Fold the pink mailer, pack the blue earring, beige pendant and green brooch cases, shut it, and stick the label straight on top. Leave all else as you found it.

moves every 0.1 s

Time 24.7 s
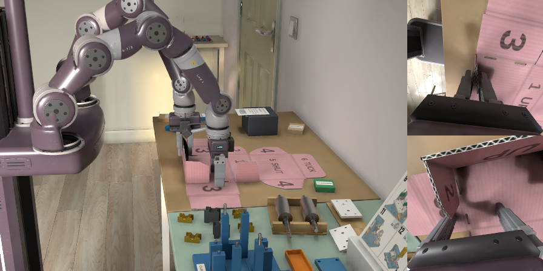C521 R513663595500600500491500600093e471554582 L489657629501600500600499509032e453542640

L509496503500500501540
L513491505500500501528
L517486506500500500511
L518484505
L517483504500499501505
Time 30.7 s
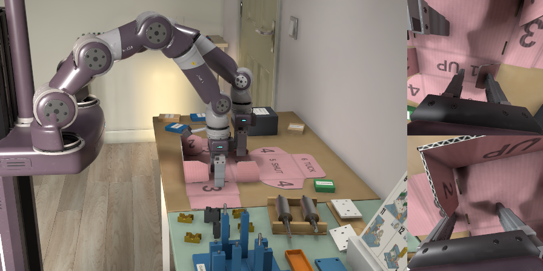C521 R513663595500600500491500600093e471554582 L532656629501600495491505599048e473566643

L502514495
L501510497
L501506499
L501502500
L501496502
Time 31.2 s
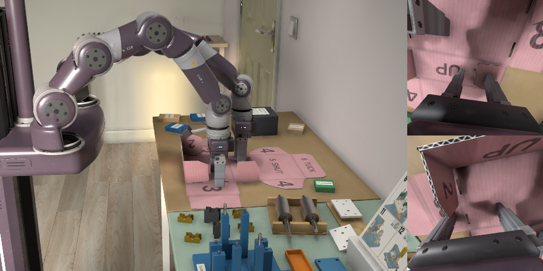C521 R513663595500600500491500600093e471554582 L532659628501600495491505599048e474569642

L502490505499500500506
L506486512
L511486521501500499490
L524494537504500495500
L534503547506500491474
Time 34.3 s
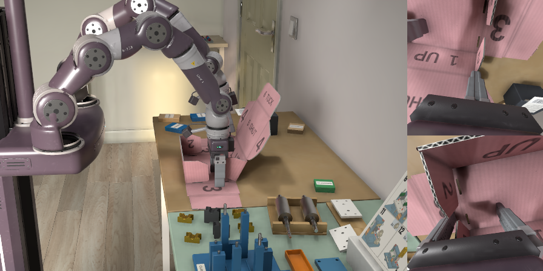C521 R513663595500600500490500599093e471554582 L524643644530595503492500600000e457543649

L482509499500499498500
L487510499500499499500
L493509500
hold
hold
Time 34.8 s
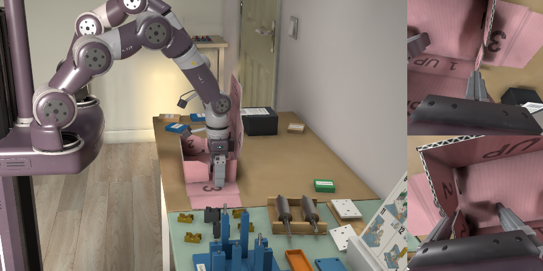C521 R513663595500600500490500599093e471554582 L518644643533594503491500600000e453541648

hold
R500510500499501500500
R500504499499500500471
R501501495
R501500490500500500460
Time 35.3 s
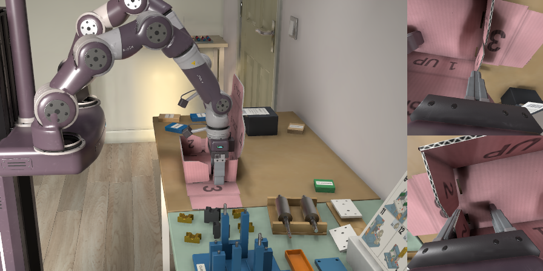C521 R513663594500600500490500599051e470553582 L518644643532595503491500600000e452540649

R502499487500500500468
R502499488500500500460
R501499492499500500474
R501500496
R501502500
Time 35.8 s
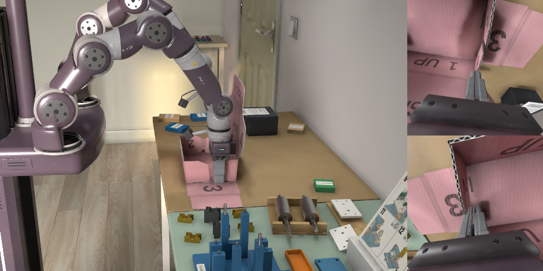C521 R514662590500600500490500599007e471553579 L518644643532595503491500600000e452540649

R500503501500500500500
R500503500500500500497
hold
hold
R499507500 L501500499
R499510501 L500493499
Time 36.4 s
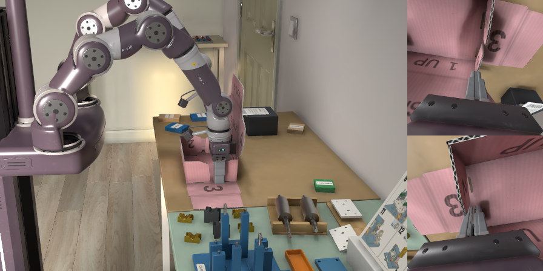C521 R514663590501600500490500599007e471553578 L518644643532595503491500600000e452540648

R499511500 L493484505498501500500
L485483515495501501500
L481493529490502503500
L481505539485503504500
L482510543483503504500
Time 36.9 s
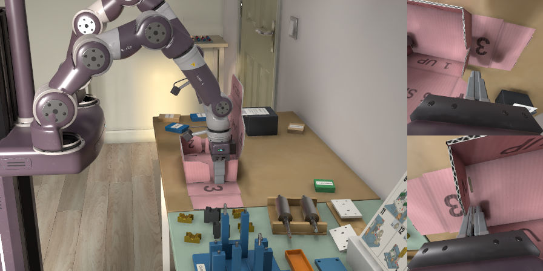C521 R514663590502600500490500599007e471553578 L510639654529595488494514599000e447535659

L482510543483504504500
L482509542483504504500
L482510541483504504500
L482512540483504504500
R499511500500500502500 L484515536485503504500
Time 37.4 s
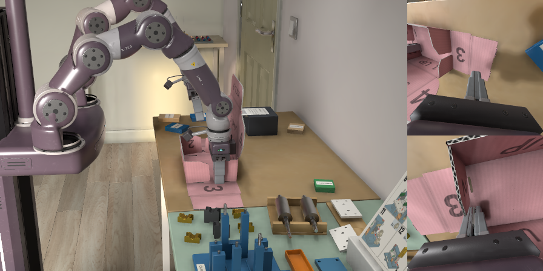C521 R514663590502600500490500599007e471553578 L500645678520587456498546589000e448544682

R499511500503500502500 L490521523490502503500
R499511500506500503500 L495527509496501501500
R499511500508500503500 L498528500499501501500
R499511500508500502500 L500525498
R499511500505500502500 L501515498
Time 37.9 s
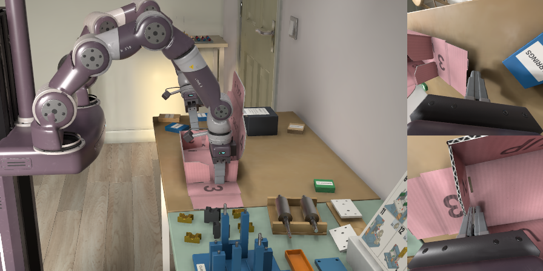C521 R514662590500599511490489599007e471553575 L496658684517583446499555584000e453556692

L501505499
hold
hold
hold
hold
L501499499
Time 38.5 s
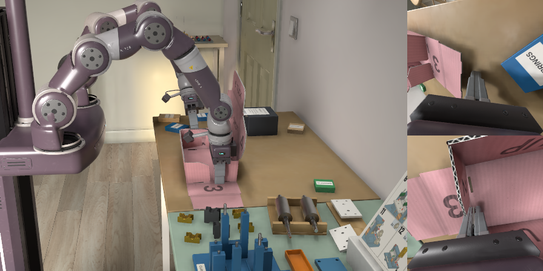C521 R514662590500599511490489599007e472553575 L496659684517583447499554584000e453557692

hold
L501499498
hold
hold
hold
L502489490500499500500
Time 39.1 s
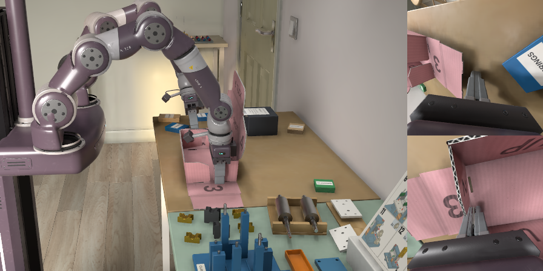C521 R514662590500599511490489599007e472553575 L496659683517583447499554584000e453556691

L504479481
R499511501499500502500 L503477481
R499511501497500501500 L502479482
R499511501496500501500 L503481480
R499511501496500501500 L503481480498501500500
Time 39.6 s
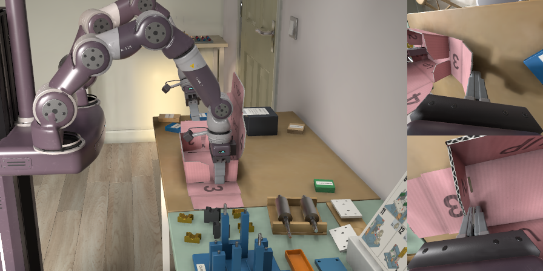C521 R514662590501600505490495599007e471553577 L498647675518583447498554584000e450547684

R499511501496500501500 L503480477497501500500
R499511500497500501500 L504480473497500500524
R499511500498500501500 L507484471497500498500
R499511500498500501500 L509491471497501496540
L508504474497501497534
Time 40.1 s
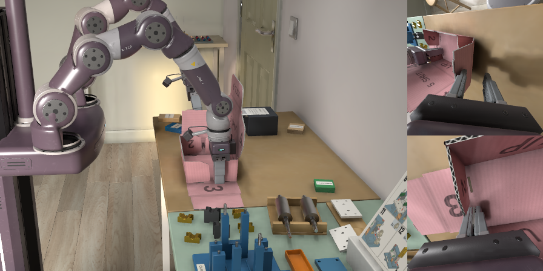C521 R514663590502600500490501600007e471553579 L500638661520580443501558582046e447541676

L506514476496501499520
L504516478
L503513478499500500494
L503507476
L503503475500500500490
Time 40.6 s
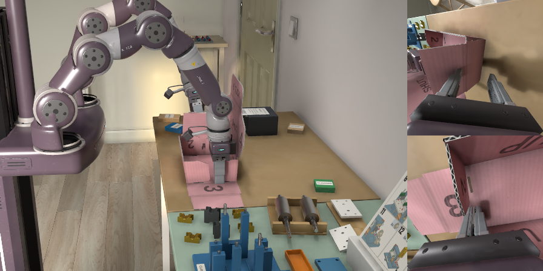C521 R514663590502600500490501600007e471553579 L502644648520578440502561579059e452545671

L500500472501500500500
L498499470504499501500
L498502478512498504500
L500507490520497507493
L502510498525497507500
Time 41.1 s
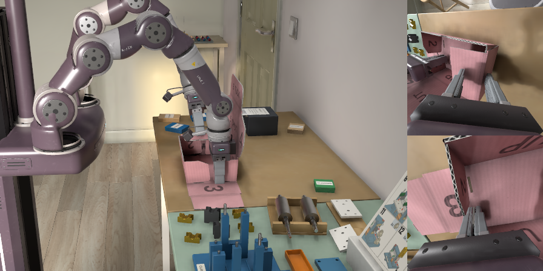C521 R514663590502600500490501600007e471553579 L502645637517588455497546589047e450541660

L503514502528497507495
L503513503529497507500
L503510503530498507490
L503504509530498505500
L504500513530498503490
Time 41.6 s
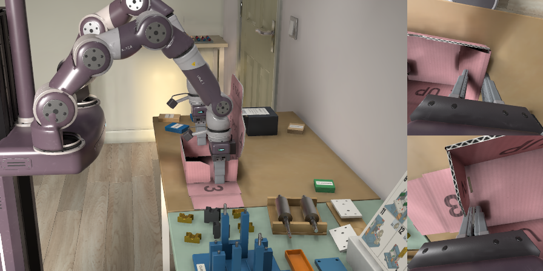C521 R514663590502600500490501600007e471553579 L502650639506600507489494599033e455541644

L503497514529498503479
L503496511525499502490
L502497509517500501490
L501498508507500500490
L500500506493500499490
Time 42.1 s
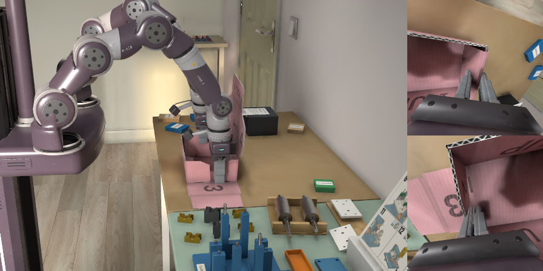C521 R514663590502600500491500600007e471553579 L503649642503593537488464592019e457546636

L499501503482501499490
L499501500476501498493
L500500499475501498493
L500500499476501498495
L501500499481501498500
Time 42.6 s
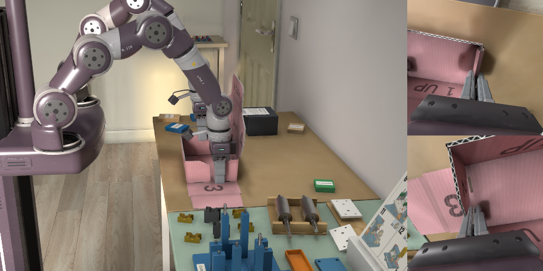C521 R514663590502600500491500600007e471553579 L503649641507600494490507599009e454540650

L501501501498500500500
L500502502515499502495
L500504503524499503500
L499505504526499503500
L500505506527499503495
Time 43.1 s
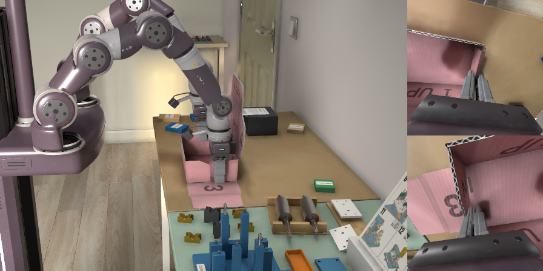C521 R515663590502600500491500600007e471553579 L503649642505598518488482598011e455542643

L500506507526499503494
L500506507517499502494
L500506506507499501493
L500506506503499501492
L500506506503499501492
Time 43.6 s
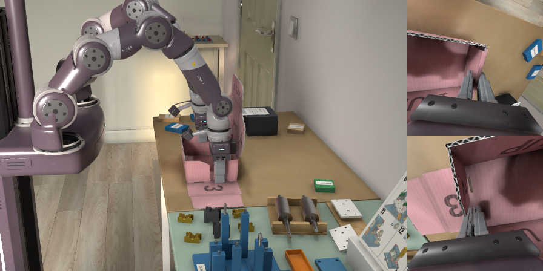C521 R515663590502600500491500600007e471553579 L503649642503592539487461591015e457546636

hold
hold
R500504498499499502512 L501503505502500501500
R501495499500499501500 L502500504499500501511
R500479499501499499500 L501500502491500500500
R497463499503500497500 L499498498482501498496
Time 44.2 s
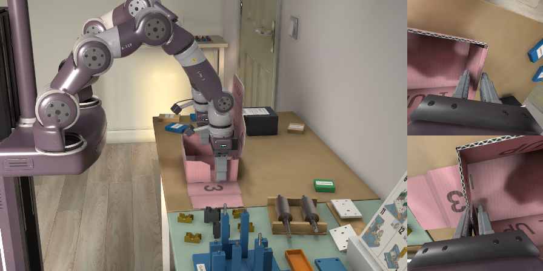C521 R515657590502600502490498599019e469550578 L504649643503595530488471595023e457545638

R493456499503500497500 L497501497477501498500
R494458498504500497500 L499506497477501497487
R496465490506500497500 L501506498484501497500
R496474479509499498493 L501505500492501499500
R497490466513499499500 L501505500
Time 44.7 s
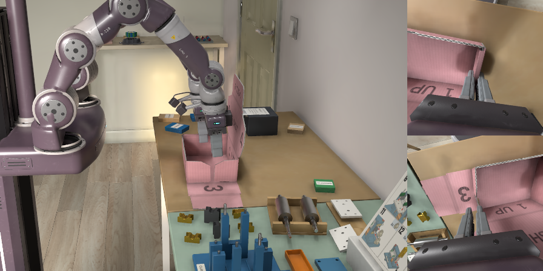C521 R512638583508599515488486598012e457536570 L503650642507600501490500599010e455541648

R498505457515498500497 L500504500500500500500
R498511453515498500500
R498511454515498500500
R497511454515498500500
R497512455515498500493 L500503500499500500500
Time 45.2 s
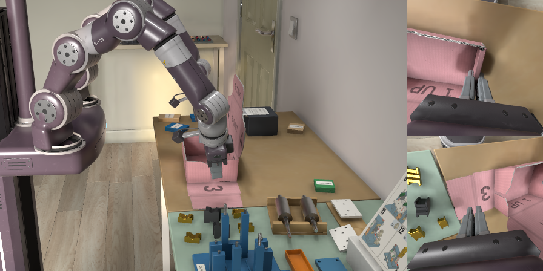C521 R511644558507589544485457589000e461542549 L504650642507600501490500599009e455541648

R497516462513498497500 L499504501496500500500
R498521472510498495500 L499505503493500500500
R498524486505499499500 L498505506488500499500
R499524498501500504500 L498505508485499499500
R499515503 L498505506490499499500
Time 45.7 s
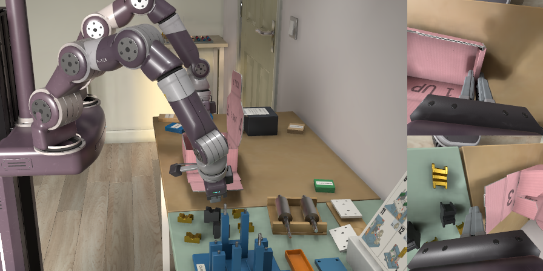C521 R511656548506583556484446582000e467555535 L503651644509598482490519598010e455541654

R499505502499500501500
R499500500 L499504500
hold
hold
hold
R499498501
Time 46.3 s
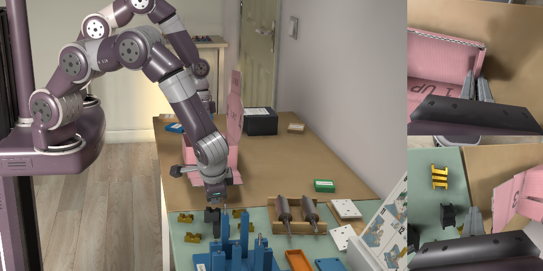C521 R511656548506583555484446583000e468555535 L504651644509598481490520598010e455541655

hold
hold
R499499501
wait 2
R498489510
R497479519500501500500
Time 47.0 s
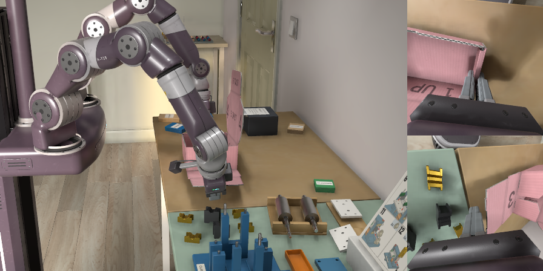C521 R510653551506583555484446583000e467553536 L504651644509598481490520598010e455541655

R497478520 L499504500502500501500
R497482516 L499504498505500501500
R498486516502499500500 L498504495508500501500
R498486516503499499500 L499504494509501501500
R497485520503500498500 L498505494509501501500
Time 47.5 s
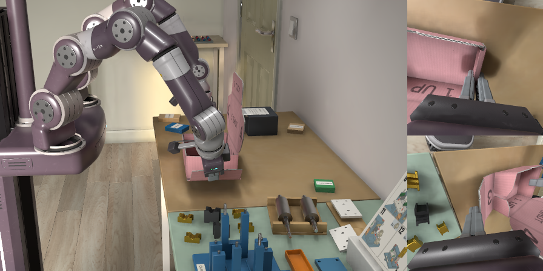C521 R509644559508582557483445582000e462546542 L504651642508600495490506599010e455541651

R497484526503500498524 L499505495508500501500
R499486529 L498505496507500501500
R502491530503499500540 L499505496506500501500
R502503528504499500534
R500513524504499500524 L499505498501500500500
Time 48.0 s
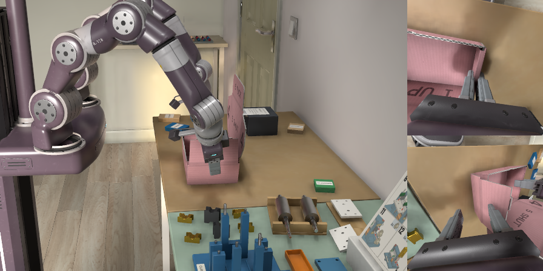C521 R509641575508579561482441579066e461543549 L504651641506600505489495599010e456542646

R498515522
R498513522501500500494
R497507524
R496502525500500500494
R493499529499500500500
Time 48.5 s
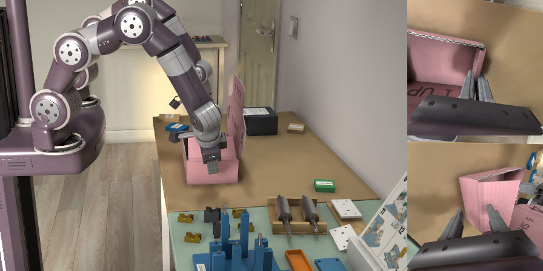C521 R508645587508578562482440578054e464545555 L504651641506600506490495599011e456542646

R491498530497501500500 L499504499500500500497
R492501521488502501500 L499504499500500500507
R497505509479503501493
R500510503474503502500
R501512503472503502494
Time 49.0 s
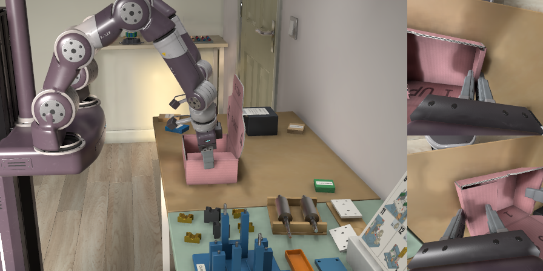C521 R506648593508595531488470595044e459540567 L504651641506600506490495599010e456542646

R502513503472502502500 L499504499498500500500
R502512502473502501489 L499504500496500499500
R503507497473502500500 L499504501
R504503493473502498490 L499504500498500500500
R505499491474501497490
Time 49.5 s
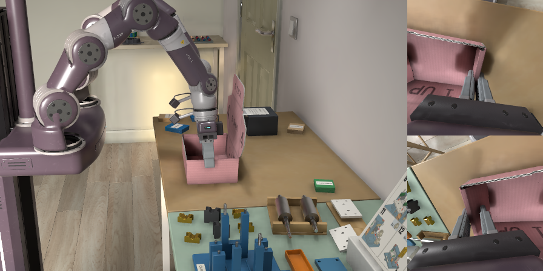C521 R507650590508597477492523597025e461542584 L504651642507600502489499599010e455541647

R503496493476501497490
R502496495485501498490 L499504499
R501499495495501499490
R501501496507500500500
R500500498518499502500
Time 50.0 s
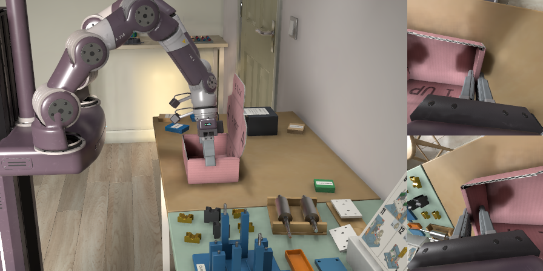C521 R507650589509596473492527596020e461544587 L504651641507600501489500599010e455541648

R500499500524499503490
R501499502525499502491
R501499502523499501492
R501499502519499501494
R501500501503501500495
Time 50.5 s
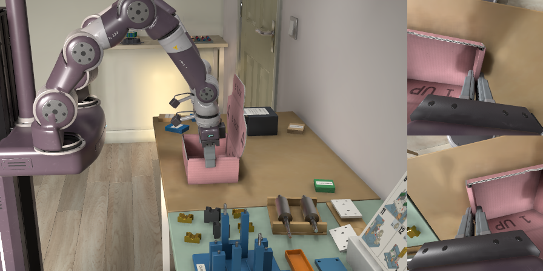C521 R507649589505599513489487599010e461540573 L504651642507600502489499599010e456541648

R501501500486502498495
R500503500477502497495
R500504499473502497500
R500505497471502497500
R501505496473503497494
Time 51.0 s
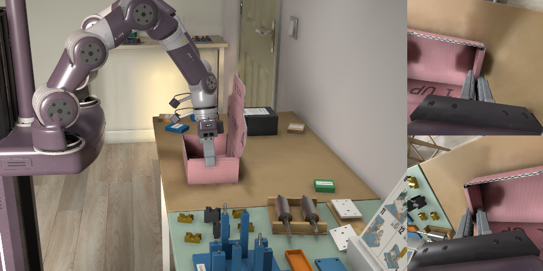C521 R508649588510595470492531595015e461543585 L504651641507600502489499599010e456541647

R501506497483502498493
R501506497492501500492
R501506498497501500492
R501506498498501500492
hold
hold
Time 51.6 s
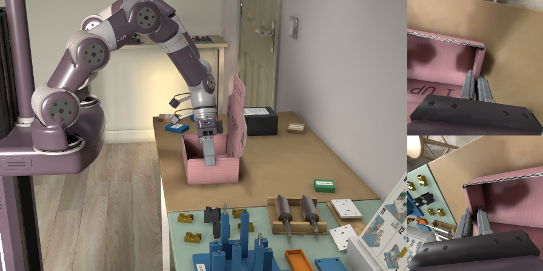C521 R508649588511592461493540592016e461545590 L504651641507600501489499599010e456541648

R501508497496502500500
R501509497495502500500
hold
hold
R501504498500501500500
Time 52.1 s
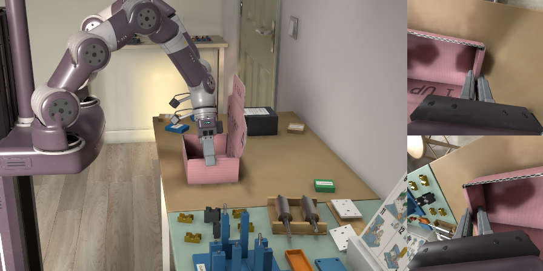C521 R508649588511591459493542591016e462546591 L504651641507600501489499599010e456541648

R501500498504501501510 L499504500499500500512
R501499500512500502500 L499502500499501500500
R500498502518500502510 L500499500500501500518
R499493502521499502500 L500491500500501500500
R499487502521499502514 L500481500500501500514
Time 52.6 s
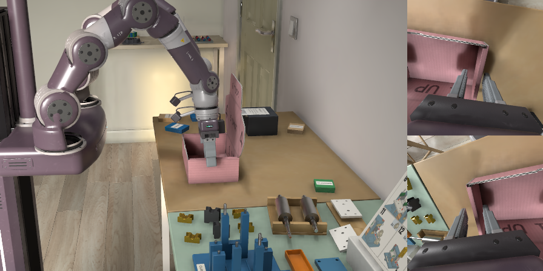C521 R508648589507599487491513599049e460541582 L504648642507600500491500600049e455540648

R499474502516499501500 L499469500
R500465501510500500500 L499463500
R499475500 L499475500
R499491500 L499492500
hold
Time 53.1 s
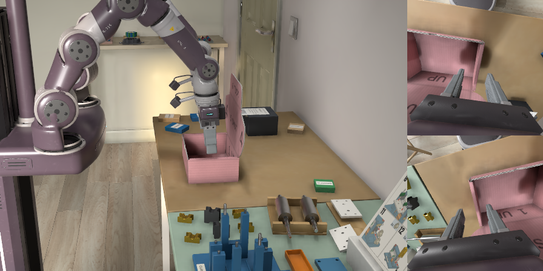C521 R508637590507600500491500600050e454534575 L504637642507600500491500600050e448534649

hold
hold
hold
L498499500
R498500499 L497499501
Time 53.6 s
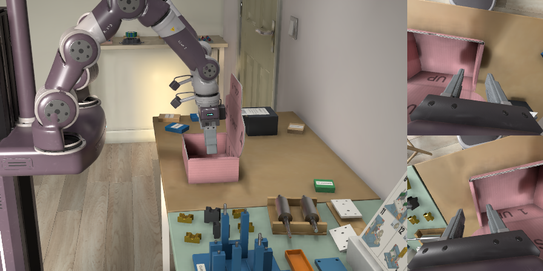C521 R508637589507600500491500600050e455534575 L504637642507600500491500600050e448534649

hold
hold
R496499498
R479498489500499501500
R460496479500499502500
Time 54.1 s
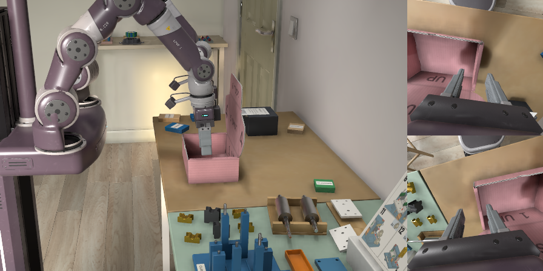C521 R502637586506600500490500600050e452532574 L504637642507600500491500600050e448534649

R451495474500500502500
R449495473500500503500
R450495473499499503500
R451495474499499503500
R450495474499500503500
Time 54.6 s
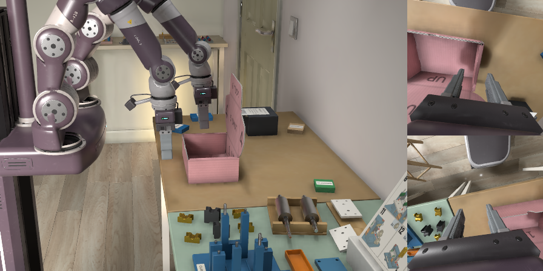C521 R475635572503600500489500599050e434523566 L503637642507600500491500600050e448534649

R453496475499500503500
R470497484
hold
L500500500
hold
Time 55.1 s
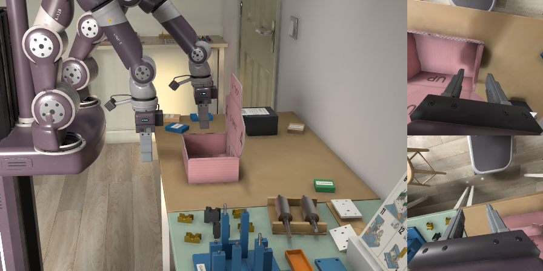C521 R465634566500600500489500599050e424521563 L503637642507600500491500600050e448534649

hold
hold
B501499504
B505495515
B510490530
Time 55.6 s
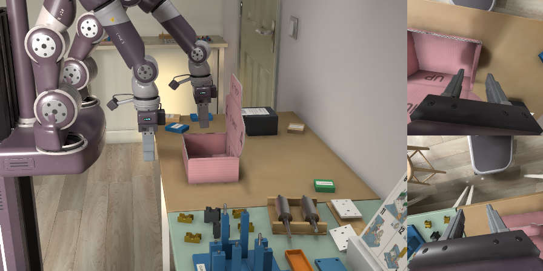C521 R467634568501600500486501599050e426521563 L503636644507600500488500599050e448534649

B515486544
B520482556
B523479564
R500500500 B525478569
B525478570
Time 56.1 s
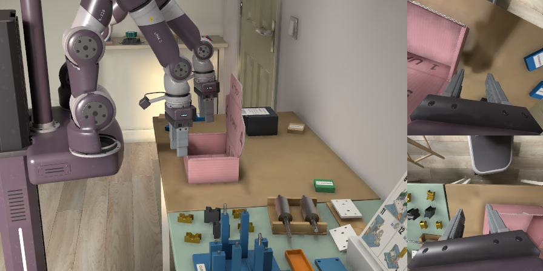C521 R488634577500600500464500593050e447521563 L506637660507600502466500594050e450534652

B523479566
B520481559
B517485548
B512489535
R498499501500500500500 B507494520
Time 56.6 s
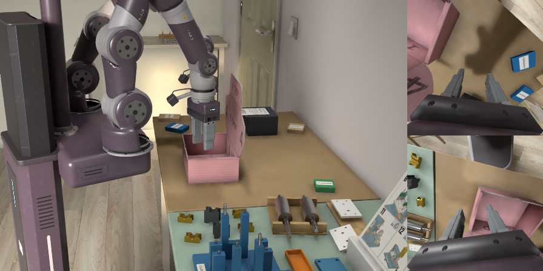C521 R503634588500600500447500585050e466521568 L505637673506600503449500586050e451534656

hold
R498499500
hold
hold
hold
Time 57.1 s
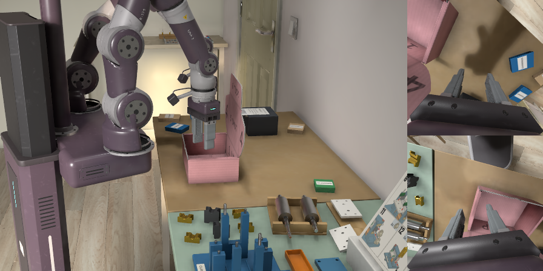C521 R502634589500600500447500585050e467521568 L504637673506600503449500586050e451534656

R513502477500502500500 L485499525500507500506
R526503453500505499505 L470498550500514500512
R532503447500508499500 L464497559500516500500
R536502451499509499504 L465497559500516501518
R545501461499511499500 L465498559500516501500
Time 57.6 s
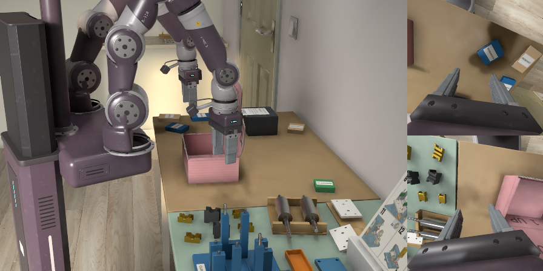C521 R519636567500600501458499591059e475523563 L489636700506600501472501596068e444533667

R554501474499513498504 L465498559501516501506
R558502492499514498500 L464498559501517501500
R559504506499514498505 L465501558501516501504
R559507517499514497500 L470511550501513501500
R558509523500513496504 L477523538501510501500
